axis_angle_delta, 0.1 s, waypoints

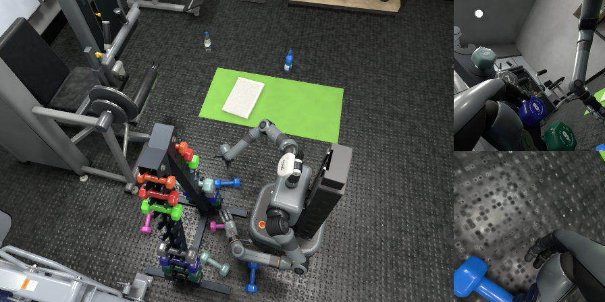R 533 -241 117, -28 56 -78, 29 -73 -62, 53, tips 17 12 123, 27 81 125, 6 81 124, -13 41 66. L 351 187 357, 53 -57 -62, -41 47 -78, 96, tips 17 13 122, 29 -106 123, 6 -107 125, -18 -107 121. Base. Camera 69 760 2234, 21 -47 -86, -94 -35 -4

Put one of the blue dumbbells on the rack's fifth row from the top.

right position: -1.2 0.3 -0.7; rotation: 0.03 -0.92 -0.40 2.1; gripper: 5.3; thumb: 0.0 0.0 0.0; index: 0.0 0.0 0.0; middle: 0.0 0.0 0.0; ring: 0.0 0.0 0.0
left position: 0.0 0.0 0.0; rotation: -0.52 -0.08 0.85 0.7
base: 0.1 0.0 0.0
